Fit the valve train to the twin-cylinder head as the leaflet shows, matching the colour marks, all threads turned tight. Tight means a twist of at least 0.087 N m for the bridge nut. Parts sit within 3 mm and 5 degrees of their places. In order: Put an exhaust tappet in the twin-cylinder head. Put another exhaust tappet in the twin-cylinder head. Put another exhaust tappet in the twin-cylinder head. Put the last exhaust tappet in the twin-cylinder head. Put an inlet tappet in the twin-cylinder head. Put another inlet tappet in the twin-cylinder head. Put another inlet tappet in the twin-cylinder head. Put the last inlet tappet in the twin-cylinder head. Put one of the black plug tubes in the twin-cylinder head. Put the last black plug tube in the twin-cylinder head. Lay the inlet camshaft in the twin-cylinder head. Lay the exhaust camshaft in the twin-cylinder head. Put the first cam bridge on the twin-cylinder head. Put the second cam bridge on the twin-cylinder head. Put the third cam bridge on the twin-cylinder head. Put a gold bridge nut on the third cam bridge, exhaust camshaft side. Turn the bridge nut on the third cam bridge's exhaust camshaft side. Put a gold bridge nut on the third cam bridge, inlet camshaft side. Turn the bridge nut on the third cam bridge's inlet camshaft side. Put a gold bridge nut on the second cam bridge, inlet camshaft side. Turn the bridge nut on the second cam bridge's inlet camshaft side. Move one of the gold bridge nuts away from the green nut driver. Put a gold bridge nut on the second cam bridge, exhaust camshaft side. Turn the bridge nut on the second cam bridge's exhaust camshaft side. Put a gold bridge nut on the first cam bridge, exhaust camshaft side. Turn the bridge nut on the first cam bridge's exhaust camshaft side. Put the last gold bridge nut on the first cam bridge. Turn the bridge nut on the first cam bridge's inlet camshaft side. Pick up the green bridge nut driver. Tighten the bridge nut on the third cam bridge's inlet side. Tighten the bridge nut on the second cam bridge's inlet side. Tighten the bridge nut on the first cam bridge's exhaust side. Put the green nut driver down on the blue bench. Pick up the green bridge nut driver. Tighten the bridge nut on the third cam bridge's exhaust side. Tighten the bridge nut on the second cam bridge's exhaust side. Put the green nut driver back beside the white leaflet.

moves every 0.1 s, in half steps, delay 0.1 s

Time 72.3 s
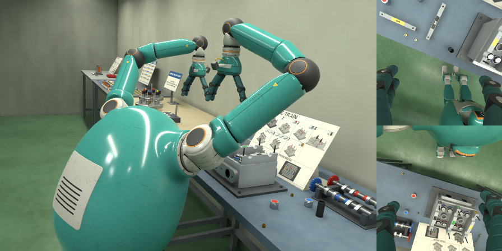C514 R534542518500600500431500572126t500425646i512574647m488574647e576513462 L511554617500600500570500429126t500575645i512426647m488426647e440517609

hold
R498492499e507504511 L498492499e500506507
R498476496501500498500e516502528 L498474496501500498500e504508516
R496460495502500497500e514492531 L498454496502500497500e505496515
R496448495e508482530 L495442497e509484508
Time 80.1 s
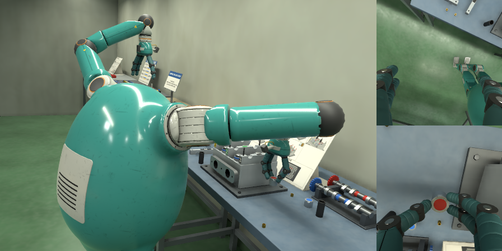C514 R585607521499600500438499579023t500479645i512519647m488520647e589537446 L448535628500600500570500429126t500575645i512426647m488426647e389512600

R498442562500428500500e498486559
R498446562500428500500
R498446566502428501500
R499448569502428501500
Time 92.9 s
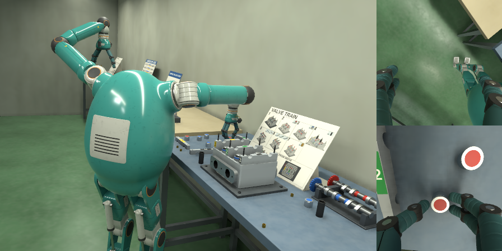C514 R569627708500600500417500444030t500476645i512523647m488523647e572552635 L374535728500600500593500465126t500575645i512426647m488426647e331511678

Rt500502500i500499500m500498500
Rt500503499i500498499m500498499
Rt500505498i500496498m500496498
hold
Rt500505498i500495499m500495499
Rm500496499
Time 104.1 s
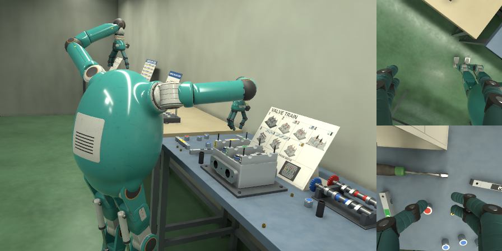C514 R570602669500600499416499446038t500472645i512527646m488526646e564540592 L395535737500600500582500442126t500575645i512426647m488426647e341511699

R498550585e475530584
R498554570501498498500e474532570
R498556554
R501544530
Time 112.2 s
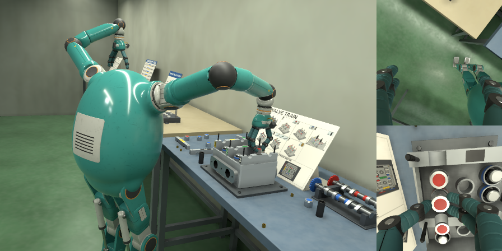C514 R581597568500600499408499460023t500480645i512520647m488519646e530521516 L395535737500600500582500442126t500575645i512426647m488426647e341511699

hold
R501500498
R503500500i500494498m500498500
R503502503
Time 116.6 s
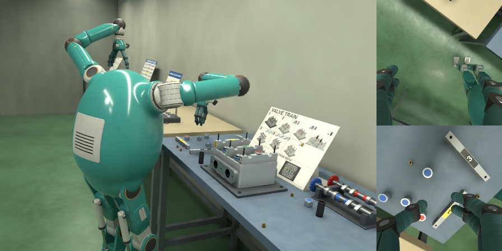C514 R521599675500600499459499409038t500472645i512527647m488527647e558539609 L395535737500600500582500442126t500575645i512426647m488426647e341511699

R456544578502486501500
R458546577501488498500
R464550567501490498500
R473550550503492500500e464524542
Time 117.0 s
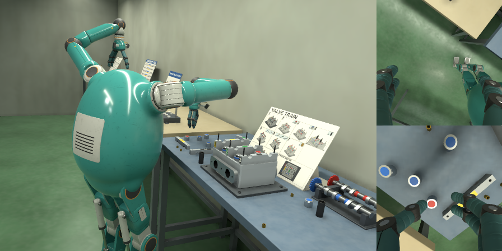C514 R511609692500600499469499405038t500472645i512527647m488527647e548546627 L395535737500600500582500442126t500575645i512426647m488426647e341511699

R487546528
R496536507
R500520500
R500506500
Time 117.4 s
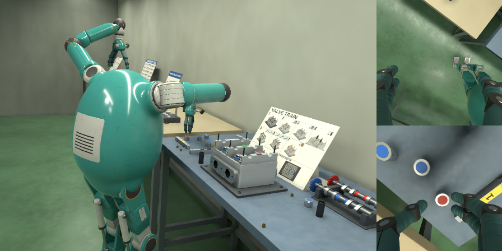C514 R507620699500600500472500404038t500472645i512527647m488527647e543551633 L395535737500600500582500442126t500575645i512426647m488426647e341511699

R500500500500500500500
hold
R500500500500496500500
R491504498500480500500
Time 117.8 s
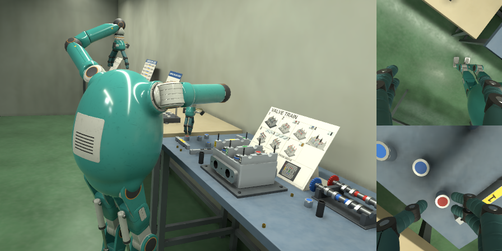C514 R507620699500600500473500404038t500472645i512527647m488527647e543551633 L395535737500600500582500442126t500575645i512426647m488426647e341511699

R484512497500466500500
R487522497500476500500
R494530498
R498528499
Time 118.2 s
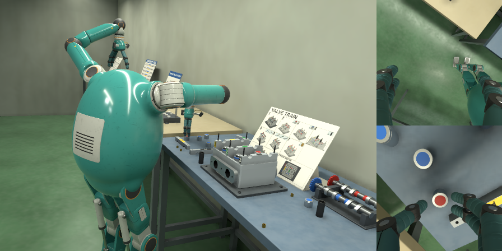C514 R505623699500600500490500401038t500472645i512527647m488527647e542553634 L395535737500600500582500442126t500575645i512426647m488426647e341511699

R500518500t500504500i500496500m500496500
R500508500t500510500i500495500m500495500
Rt500505500i500495500m500495500
Rt500505500i500495500m500495500
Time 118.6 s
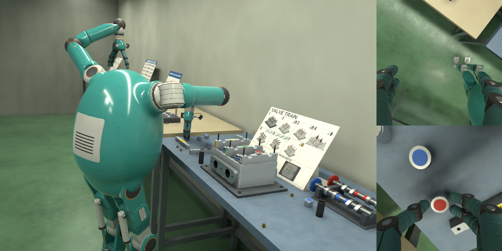C514 R505627699500600500490500401029t500477646i512524647m488523647e542556634 L395535737500600500582500442126t500575645i512426647m488426647e341511699

Rt500503500i500495500m500495500
Rt500501500i500499500m500499500
Rt500504499i500498499m500498499
Rt500506498i500497499m500497499
hold
Rt500506498i500496499m500495499
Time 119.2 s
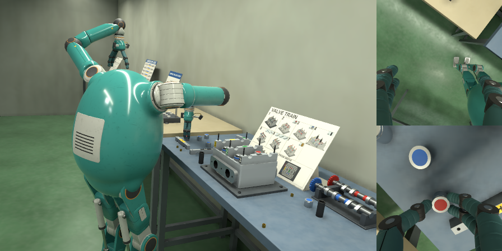C514 R505627699500600500489500401023t500480645i512520646m488521647e542556634 L395535737500600500582500442126t500575645i512426647m488426647e341511699

R500500500
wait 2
R501484498
R505468491
R516456472500504500500
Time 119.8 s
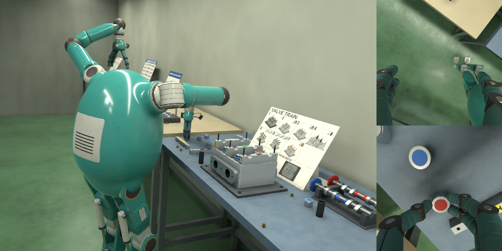C514 R505626698500600500489500401023t500481645i512520646m488521647e542555634 L395535737500600500582500442126t500575645i512426647m488426647e341511699

R529454451500508500500e539464457
R539448436500512500500
R543448429497518500500
R544450424497522500500
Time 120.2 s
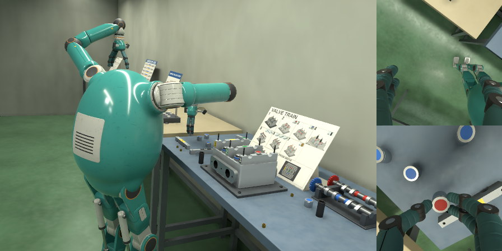C514 R511615689500600500484500401023t500481645i512520646m488520647e550548625 L395535737500600500582500442126t500575645i512426647m488426647e341511699

R545454423499522502500
R546454421500524500500
R546456421497524500500
R545456423497524500500e525464413
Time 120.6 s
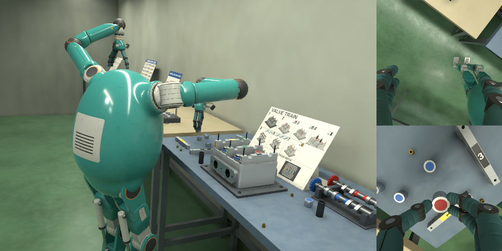C514 R521605672500600500467500406023t500481645i512520646m488520647e559541607 L395535737500600500582500442126t500575645i512426647m488426647e341511699

R546458421499524502500
R546458421499522502500
R548458420497524500500
R549462418497524500500
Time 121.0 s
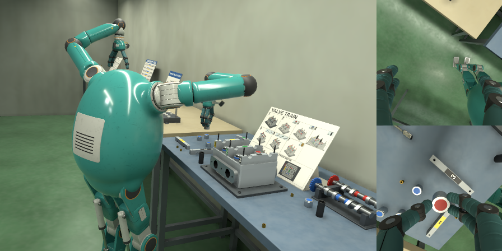C514 R531595655499600500451500413023t500481645i512520646m488520647e564535587 L395535737500600500582500442126t500575645i512426647m488426647e341512699

R548464420500524500500
R548464420498524499500
R549464418497524500500
R549468418499524502500
